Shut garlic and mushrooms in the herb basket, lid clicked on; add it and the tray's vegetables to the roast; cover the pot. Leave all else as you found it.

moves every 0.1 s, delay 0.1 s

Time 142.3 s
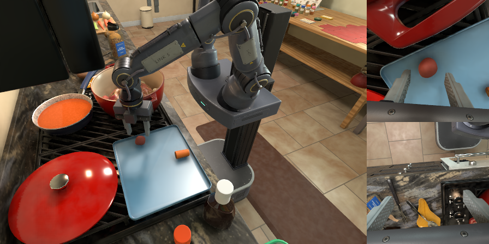C543 R465571531500600500539500408110e540524555 L463630376500600500599500488053e532533386

L501501502
L500508502
L500516502
L500521502
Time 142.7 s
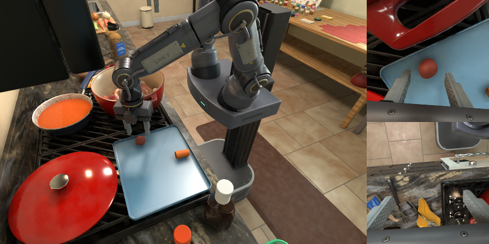C543 R465571531500600500539500408110e540524555 L463632376500600500599500488053e530534385

L500521502
L500517501
L501513501
L501507501
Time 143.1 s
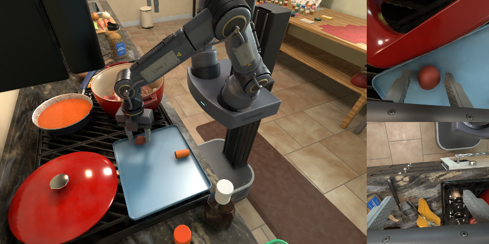C543 R465571531500600500539500408110e540524555 L462640376500600500599500488053e527536384

hold
hold
hold
L501499502500500500478
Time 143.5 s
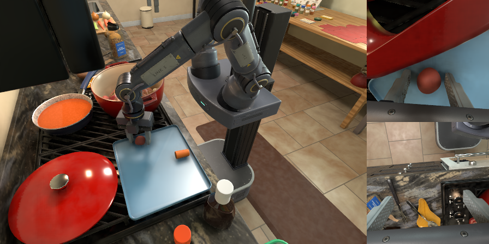C543 R465571531500600500539500408110e540524555 L462641376500600500599500488053e527537384

hold
hold
hold
hold
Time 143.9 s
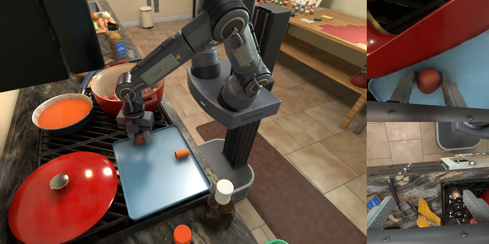C543 R465571531500600500539500408110e540524555 L462641376500600500599500488035e527537384

hold
hold
hold
L501484501500500500506
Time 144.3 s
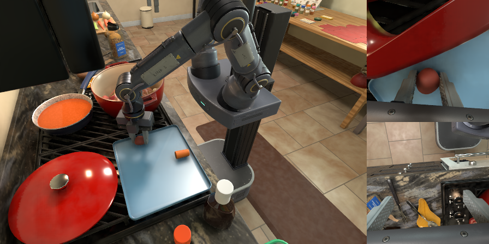C543 R465571531500600500539500408110e540524555 L462641376500600500599500488035e527537384

L500468502
L499454505
L497449508
L494447514e509491506
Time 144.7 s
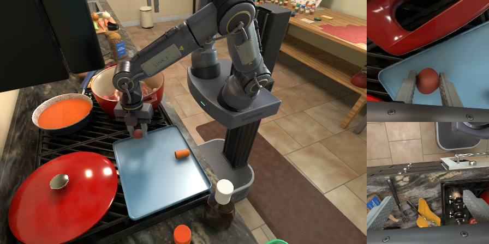C543 R465571531500600500539500408110e540524555 L462627377500600500599500488034e533531387

L491448521e504494507
L487456530
L482465539
L478481546
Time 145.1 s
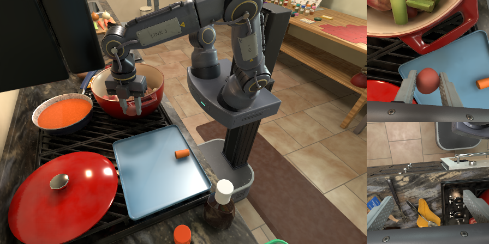C543 R465571531500600500539500408110e540524555 L458608386500600500599500488034e533529392

L476496549
L479515544
L484528535
L490536522
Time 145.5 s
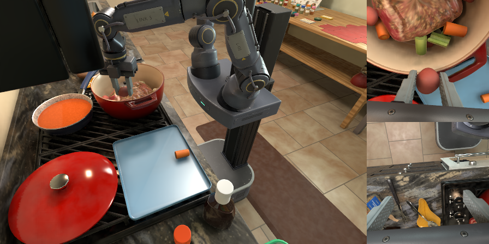C543 R465571531500600500539500408110e540524555 L448608404501600500599499488034e524531398

L495536513
L499531506
L500524503
L500513501
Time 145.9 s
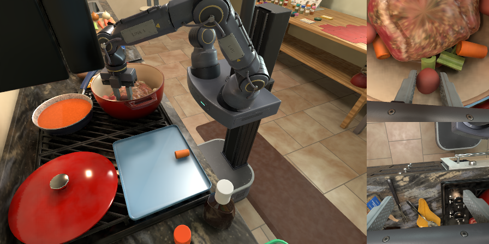C543 R465571531500600500539500408110e540524555 L446622409500600500599500488034e519535399

hold
L501500501
hold
hold
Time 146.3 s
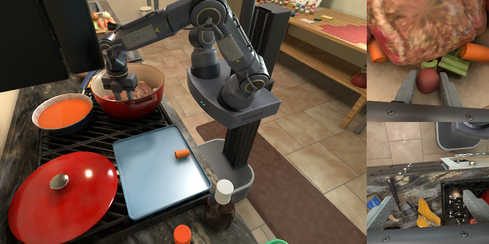C543 R465571531500600500539500408110e540524555 L446624409500600500599500488034e518535399

hold
L501500502499500500510
L501500502499500500509
L501500502500500500500
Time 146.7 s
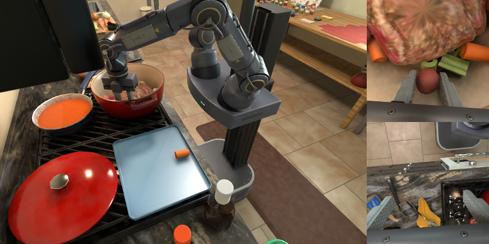C543 R465571531500600500539500408110e540524555 L446624409500600500599500488036e518535399

hold
L501491501
L501477500500501500500
L504463498500506500500
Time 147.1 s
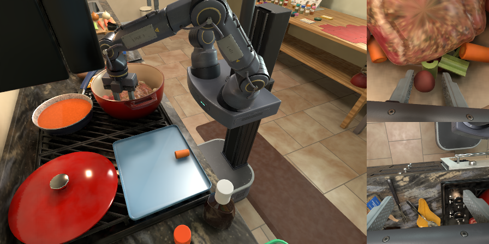C543 R465571531500600500539500408110e540524555 L446622409500600500599500488043e520534399

L510455494500511500500
L519458487500516500500
L528466479500519500500
L534483473500519500500e531492482
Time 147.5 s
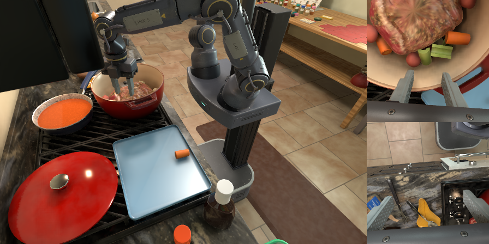C543 R465571531500600500539500408110e540524555 L451605404500600500596500470043e530528396

L536498471499519500500e530494482
L535510471499519500500
L533515473500519499500
L533518474500520499500
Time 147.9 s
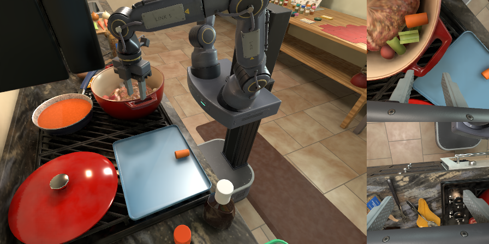C543 R465571531500600500539500408110e540524555 L466605392500600500584500445043e544526390

L532519475500520500500
L533519475500520500500
L532519474500519500500
L533520473499519500500
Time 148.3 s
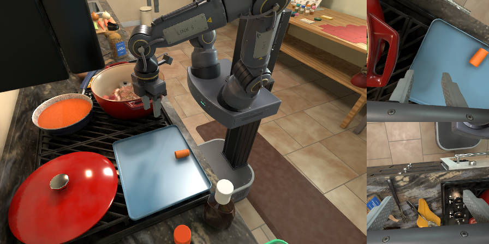C543 R465571531500600500539500408110e540524555 L479613381500600500565500424043e553525387

L534521472499519500500
L535522473499519500500
L532522475500517499500
L528521478500514499500
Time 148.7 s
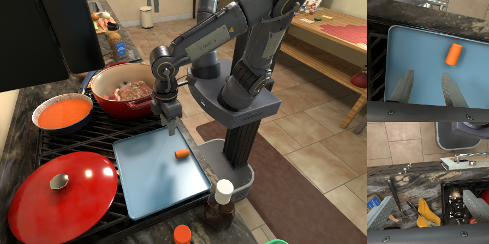C543 R465571531500600500539500408110e540524555 L493622369500600500542500409043e560524386

L522521483500511500500
L514516490499508500500
L507508496
hold
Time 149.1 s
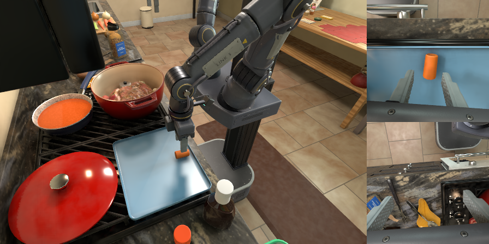C543 R465571531500600500539500408110e540524555 L500630362500600500529500404043e561525384

hold
L500499502
L500504502
L500512501
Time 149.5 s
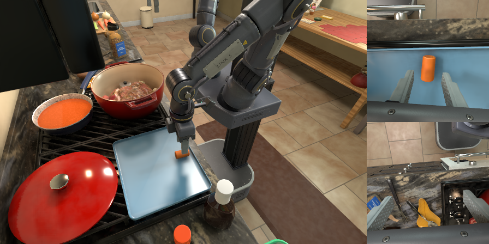C543 R465571531500600500539500408110e540524555 L500630362500600499529499404043e560525384

L501519501
L501521501
L501518502
L501514501
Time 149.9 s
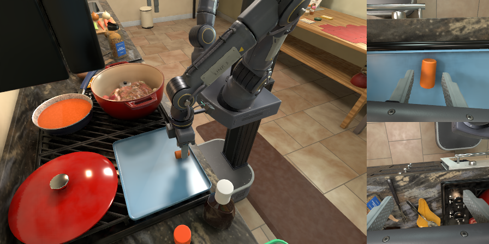C543 R465571531500600500539500408110e540524555 L500638361500600500529499404043e556528381

L501509501
hold
hold
hold
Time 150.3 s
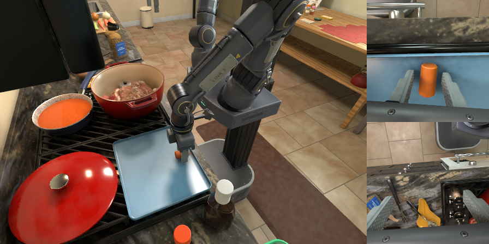C543 R465571531500600500539500408110e540524555 L500641361500600500529499404043e555528380

L500500502500499500479
hold
hold
hold
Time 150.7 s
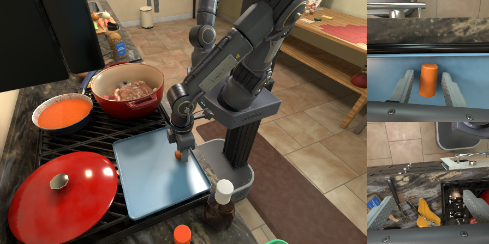C543 R465571531500600500539500408110e540524555 L500641362500600500530500405043e555528380

hold
hold
hold
hold
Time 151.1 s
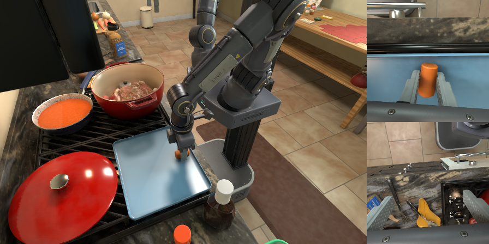C543 R465571531500600500539500408110e540524555 L500641362500600500530500404025e555528380

hold
hold
L499485503500500500496
L497470506
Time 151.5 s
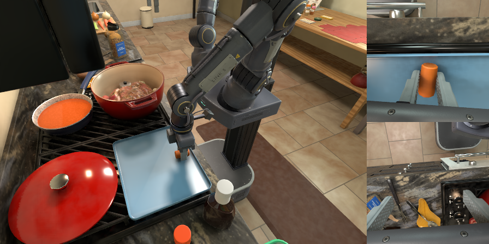C543 R465571531500600500539500408110e540524555 L500641362501600500530500405025e556528381

L491459513501500499500
L486458520501499498500
L479461528501498497500
L475465534501498497500
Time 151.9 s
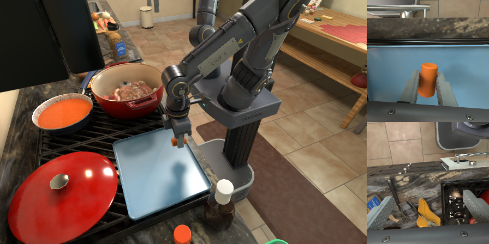C543 R465571531500600500539500408110e540524555 L496625367502600501531500405025e559524386

L472471538501498497500
L470475539501498497500
L469479540502498497500
L468481542502498496500e468509497
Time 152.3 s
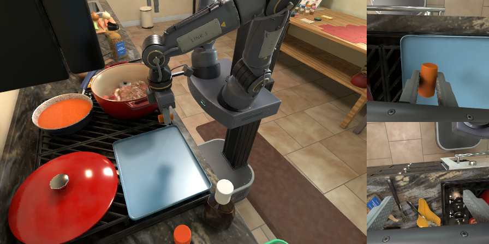C543 R465571531500600500539500408110e540524555 L484613382507600502533500406025e551525388

L468482542502498496500
L468483543501497497500
L467488544501497497500
L468495542501498497500
